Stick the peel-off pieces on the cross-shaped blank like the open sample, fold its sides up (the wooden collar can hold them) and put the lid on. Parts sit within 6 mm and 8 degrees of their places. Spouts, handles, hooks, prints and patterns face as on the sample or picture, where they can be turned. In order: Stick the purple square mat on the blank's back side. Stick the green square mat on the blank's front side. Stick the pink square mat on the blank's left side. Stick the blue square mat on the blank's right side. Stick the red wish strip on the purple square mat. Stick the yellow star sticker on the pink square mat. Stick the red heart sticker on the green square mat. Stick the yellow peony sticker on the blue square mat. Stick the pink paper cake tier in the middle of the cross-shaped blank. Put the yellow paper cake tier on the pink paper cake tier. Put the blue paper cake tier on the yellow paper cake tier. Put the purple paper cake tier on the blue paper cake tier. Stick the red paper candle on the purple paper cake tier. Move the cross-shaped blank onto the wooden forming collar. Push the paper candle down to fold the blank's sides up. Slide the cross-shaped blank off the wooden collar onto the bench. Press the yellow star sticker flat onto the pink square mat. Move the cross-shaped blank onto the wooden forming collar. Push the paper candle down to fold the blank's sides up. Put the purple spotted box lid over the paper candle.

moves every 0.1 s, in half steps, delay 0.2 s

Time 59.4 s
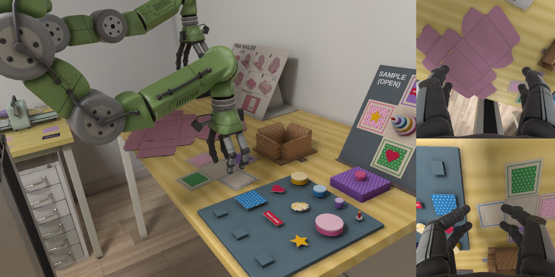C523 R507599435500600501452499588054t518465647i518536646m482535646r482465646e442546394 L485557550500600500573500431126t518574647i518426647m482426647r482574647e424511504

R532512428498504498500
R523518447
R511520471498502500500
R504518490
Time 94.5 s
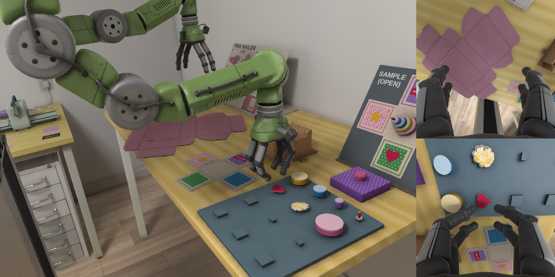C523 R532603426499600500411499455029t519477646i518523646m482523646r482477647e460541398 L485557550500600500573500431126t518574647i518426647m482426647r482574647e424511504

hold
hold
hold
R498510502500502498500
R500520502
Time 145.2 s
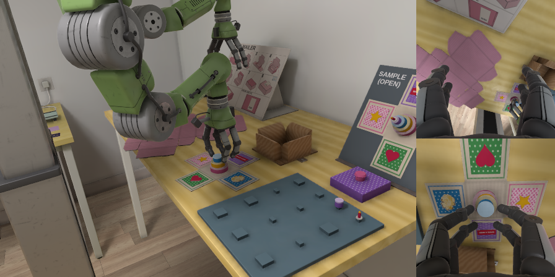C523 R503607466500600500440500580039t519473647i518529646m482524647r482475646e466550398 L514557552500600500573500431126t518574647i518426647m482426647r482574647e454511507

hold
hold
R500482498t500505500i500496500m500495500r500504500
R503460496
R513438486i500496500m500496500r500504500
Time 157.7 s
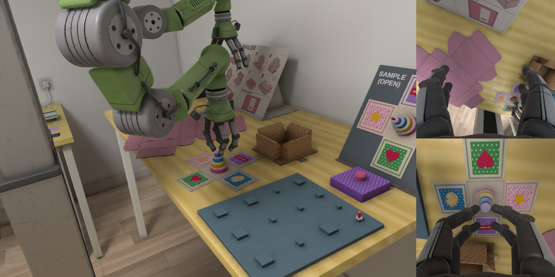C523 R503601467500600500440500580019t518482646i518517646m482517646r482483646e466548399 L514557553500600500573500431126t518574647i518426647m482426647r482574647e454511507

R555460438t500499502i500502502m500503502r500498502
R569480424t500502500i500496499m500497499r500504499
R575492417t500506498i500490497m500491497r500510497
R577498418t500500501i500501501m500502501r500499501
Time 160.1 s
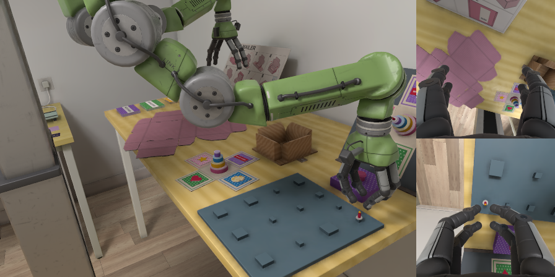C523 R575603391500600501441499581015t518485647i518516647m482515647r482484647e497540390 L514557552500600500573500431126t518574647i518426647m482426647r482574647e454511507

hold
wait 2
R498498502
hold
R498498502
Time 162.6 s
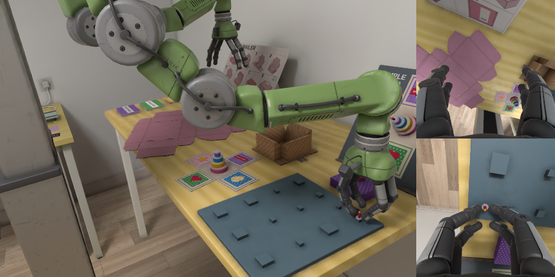C523 R575611392500600501441500581008t518488647i518512647m482513647r482487647e498541390 L514557552500600500573500431126t518574647i518426647m482426647r482574647e454511507

R498498500t500500499i500494500m500495500r500505500
Rt500500499i500499499m500495500r500505500
Rt500505498i500493497m500496498r500504498
Rt500512496i500486493m500489494r500511494
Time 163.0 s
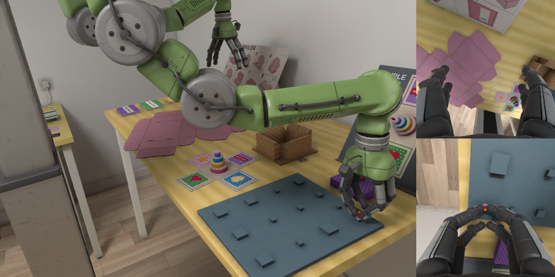C523 R575611391500600501441500581003t518490647i518509648m482508647r482492647e498541390 L514557552500600500573500431126t518574647i518426647m482426647r482574647e454511507

Rt500516493i500479490m500482490r500517490
Rt500516493i500478489m500482490r500518491
Rr500517491
hold
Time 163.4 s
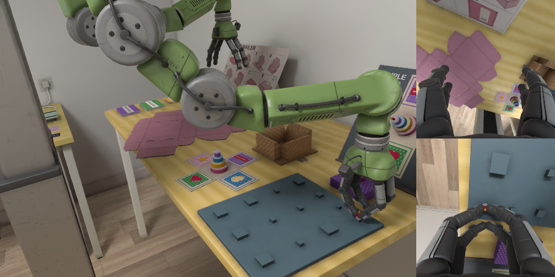C523 R575611391500600501441500581001t518492647i518508647m482505646r482494646e498541390 L514557552500600500573500431126t518574647i518426647m482426647r482574647e454511507

Rt500514493
hold
R498498500
R498494500
R498490500
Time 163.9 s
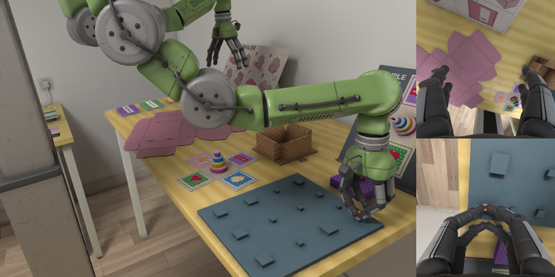C523 R575611391500600501441500581000t518492647i518508647m482505646r482495645e498541390 L514557552500600500573500431126t518574647i518426647m482426647r482574647e454511507

R498476500
R496460501
R488438510
R474428524
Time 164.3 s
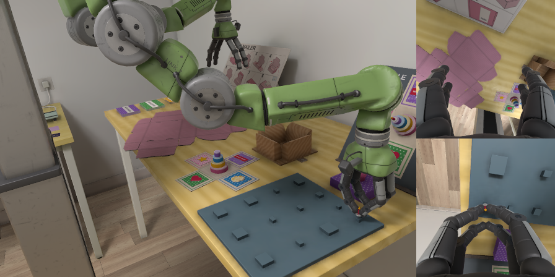C523 R575606392500600501441500581000t518492647i518508647m482505646r482495645e497541390 L514557552500600500573500431126t518574647i518426647m482426647r482574647e454511507

R454436545
R434458566
R424478577
R422492580
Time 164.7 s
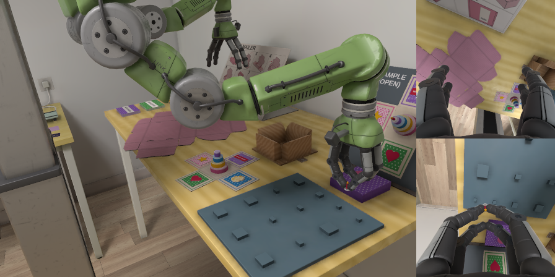C523 R568594398501600500441500581000t518492647i518508647m482505646r482495645e492541392 L514557552500600500573500431126t518574647i518426647m482426647r482574647e454511507

R422498580
R422500578
R422500578
R422502578
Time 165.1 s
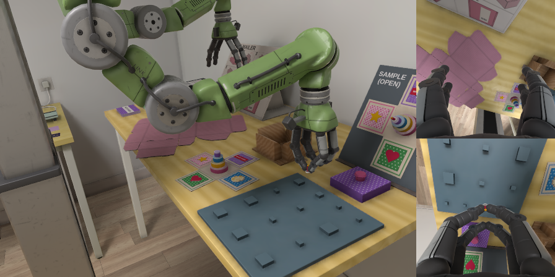C523 R550592417501600500441501581000t518492647i518508647m482505646r482495645e477544395 L514557552500600500573500431126t518574647i518426647m482426647r482574647e454511507

R422502578
R420500578
R420500578
R422500578
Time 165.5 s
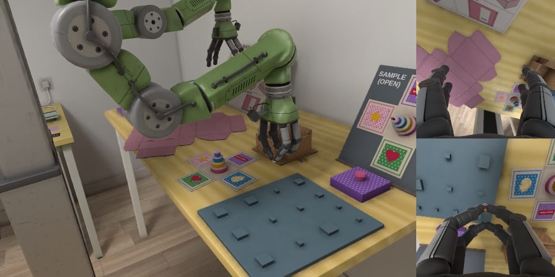C523 R534593434501600500441501581000t518492647i518508647m482505646r482495645e469545394 L514557552500600500573500431126t518574647i518426647m482426647r482574647e454511507

R422500578
R422500578
R424500577
R427500573
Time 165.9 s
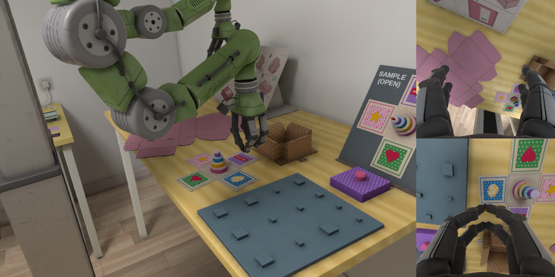C523 R519593449501600500441501581000t518492647i518508647m482505646r482495645e466546395 L514557552500600500573500431126t518574647i518426647m482426647r482574647e454511507

R437500562
R449500550
R468504531
R483508515
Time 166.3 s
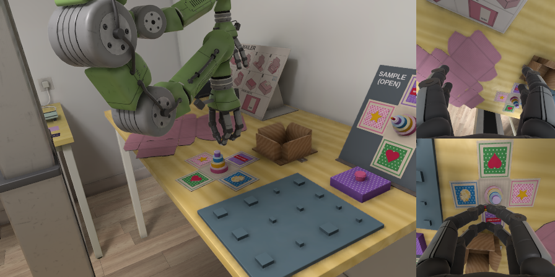C523 R505593463501600500441501581000t518492647i518508647m482505646r482495645e466546398 L514557553500600500573500431126t518574647i518426647m482426647r482574647e454511507

R493506505
hold
hold
hold
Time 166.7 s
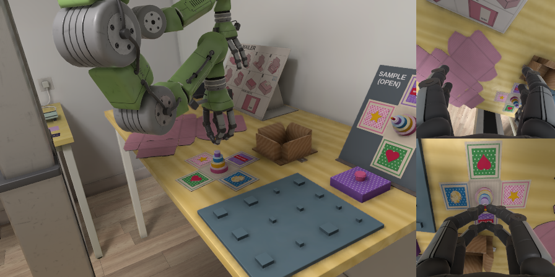C523 R502594467500600500441500581000t518492647i518508647m482505646r482495645e466547400 L514557553500600500573500431126t518574647i518426647m482426647r482574647e454511507

R498500498
R498502498
R500512498
R500520498
R500522498
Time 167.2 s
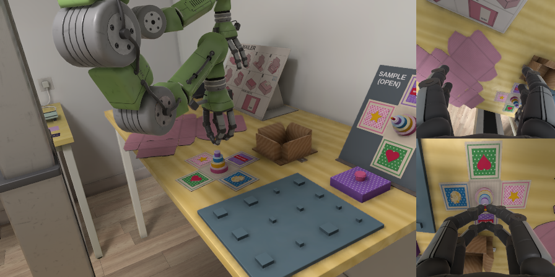C523 R502595467500600500441500581000t518492647i518508647m482505646r482495645e466547399 L514557553500600500573500431126t518574647i518426647m482426647r482574647e454511507

R500518498500498500500
R500514498
R500510498500500500500t500511496i500483492m500487494r500513494
Rt500504499i500494498m500495498r500504498
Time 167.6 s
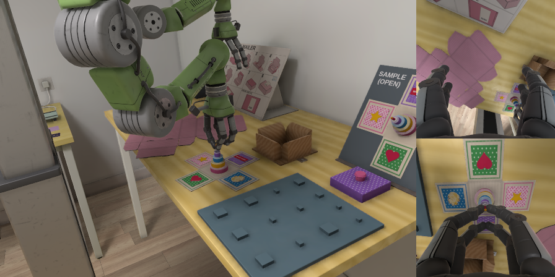C523 R502599467500600500441500580000t518492647i518508647m482505646r482495645e466548399 L514557553500600500573500431126t518574647i518426647m482426647r482574647e454511507

R498498498t500499500i500501500m500501500r500499500
Rt500499499i500502500m500501500r500499500
Rt500499499i500502500m500502500r500499500
Rt500498500i500502500m500502500r500498500
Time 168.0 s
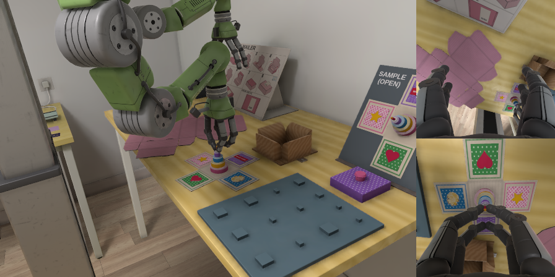C523 R502600467500600500441500580003t518490647i518509648m482507646r482493646e466548399 L514557552500600500573500431126t518574647i518426647m482426647r482574647e454511507

Rt500496500i500506500m500505500r500496500
Ri500504499m500505500r500495500
Rm500505500
Rr500497501
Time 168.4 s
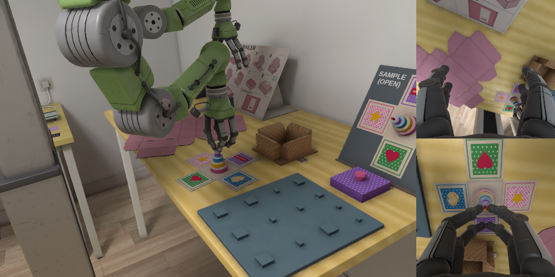C523 R502600467500600500441500580010t518487647i518513647m482510646r482490646e466548399 L514557553500600500573500431126t518574647i518426647m482426647r482574647e454511507

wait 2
Rr500499500
R498500498
R499500496
hold
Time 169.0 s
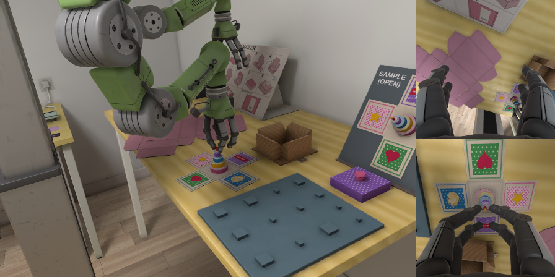C523 R502600467500600500441500580013t518486647i518514646m482514646r482486647e466548399 L514557553500600500573500431126t518574647i518426647m482426647r482574647e454511507

R500500498
hold
hold
R495498495t500497500i500503500m500503500r500497500
R489496490t500492500i500508500m500509500r500491500
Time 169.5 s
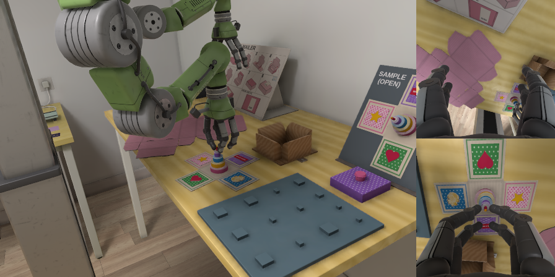C523 R503600466500600500441500580013t518486647i518514646m482514646r482486647e466548399 L514557552500600500573500431126t518574647i518426647m482426647r482574647e454511507

R486496489t500487500i500513500m500514500r500486500
R486496489t500488500i500512500m500513501r500488500
R488498490r500492500
R489498492m500504500
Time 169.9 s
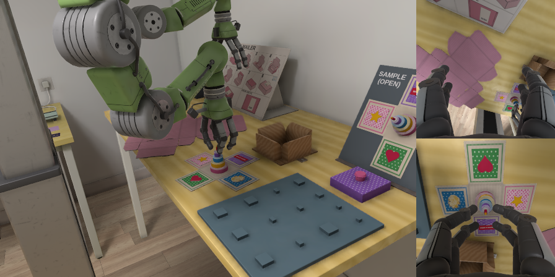C523 R501599465500600500441500580031t518476647i518523646m482523646r482477647e465548397 L514557553500600500573500431126t518574647i518426647m482426647r482574647e454511507

R493498495
hold
hold
R497514495
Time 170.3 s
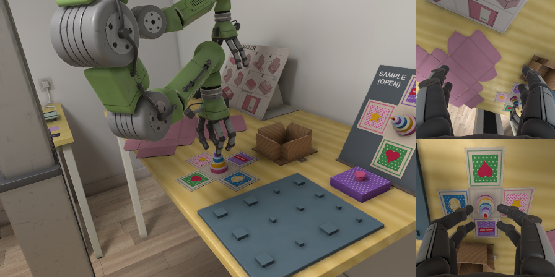C523 R499599464500600500441500580042t518471647i518529646m482529647r482471647e464548396 L514557552500600500573500431126t518574647i518426647m482426647r482574647e454511507

R493528495
R493540495
R496544497
R498538498
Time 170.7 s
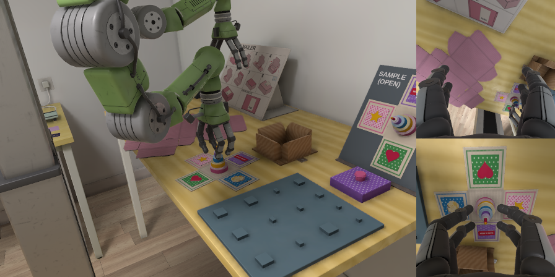C523 R498603463500600500441500580042t518471647i518529646m482529646r482471647e464549395 L514557553500600500573500431126t518574647i518426647m482426647r482574647e454511507

R498526500
R498512498
R498502498
hold
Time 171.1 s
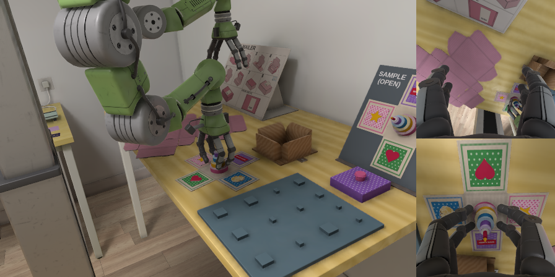C523 R498611463500600500441500580042t518471647i518529646m482529646r482471647e463550394 L514557553500600500573500431126t518574647i518426647m482426647r482574647e454511507

Rt500503500i500497500m500498500r500503500
Rt500506500i500495500m500495500r500505500
Rr500505500
Rt500506500i500495500m500495500r500505500
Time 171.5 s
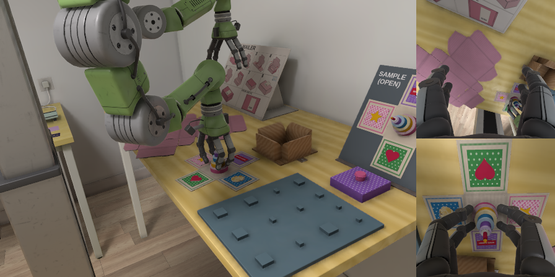C523 R498611463500600500441500580039t518472647i518528646m482528646r482472647e463550394 L514557552500600500573500431126t518574647i518426647m482426647r482574647e454511507

Rt500506500i500495500m500495500r500505500
Rt500506500i500495500m500495500r500505500
Rt500506500i500495500m500501500r500500499
Rt500506500i500495500m500501500r500500499
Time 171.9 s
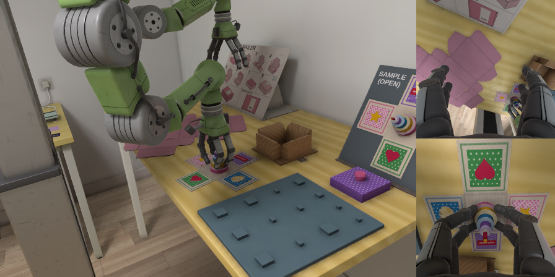C523 R498611463500600500441500580024t518481647i518521646m482523647r482477647e463550394 L514557553500600500573500431126t518574647i518426647m482426647r482574647e454511507

Rt500506499i500495500
Rt500502499i500499500m500498499r500501500
Rt500505497i500493497m500490497r500507498
Rt500509496i500487495m500484495r500514496
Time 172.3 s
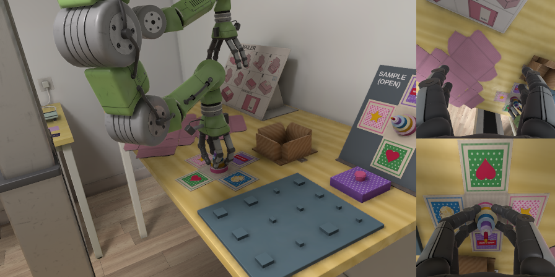C523 R498611463500600500441500580017t518485647i518518647m482525647r482477646e463550394 L514557552500600500573500431126t518574647i518426647m482426647r482574647e454511507

Rt500510496i500486494m500484495r500515495
Rt500507498i500491497m500488497r500511497
Rr500511497
hold
hold
